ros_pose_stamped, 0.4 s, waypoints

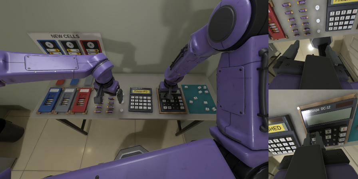R 428 -280 51, -1 0 -100, -22 -98 0, 19. L 408 44 182, 0 0 -100, -50 -87 0, 94. Base. Camera 120 -15 649, 55 -12 -83, -21 -98 0
right_pose: {position: {x: 0.4283, y: -0.2798, z: 0.0508}, orientation: {x: -0.994, y: 0.110, z: 0.004, w: 0.001}}
right_gripper: {position: 0.0187}
left_pose: {position: {x: 0.4082, y: 0.0441, z: 0.1817}, orientation: {x: 0.966, y: -0.260, z: -0.001, w: 0.001}}
left_gripper: {position: 0.0940}
base: {forward: 0.0000, left: 0.0000, turn_left: 0.000}

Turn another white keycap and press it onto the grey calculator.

right_pose: {position: {x: 0.4294, y: -0.2801, z: 0.0416}, orientation: {x: -0.994, y: 0.110, z: 0.000, w: 0.000}}
right_gripper: {position: 0.0000}
left_pose: {position: {x: 0.4081, y: 0.0439, z: 0.1817}, orientation: {x: 0.966, y: -0.259, z: -0.001, w: 0.001}}
